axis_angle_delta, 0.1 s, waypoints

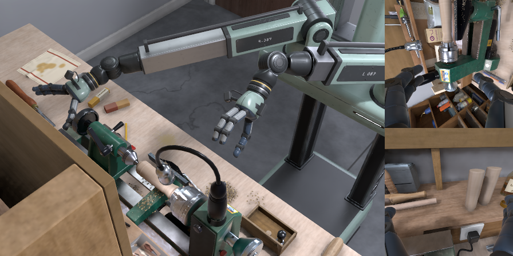R 842 -596 257, 97 -15 -21, -15 -99 2, 126, tips 0 -100 127, 12 100 130, -12 102 129. L 640 -28 372, 86 14 -50, -51 11 -85, 98, tips 0 58 146, 12 -57 147, -12 -57 147. Camera 1221 403 1222, -49 -47 -74, -69 73 -1

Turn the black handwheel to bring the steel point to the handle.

right position: -5.9 0.1 0.1; rotation: -0.99 -0.02 -0.14 0.4; thumb: 0.0 -0.5 -0.5; index: 0.0 0.2 -0.2; middle: 0.0 0.0 0.0
left position: 0.0 0.1 0.1; gripper: 9.8; thumb: 0.0 0.0 0.0; index: 0.0 0.1 0.0; middle: 0.0 0.0 0.0
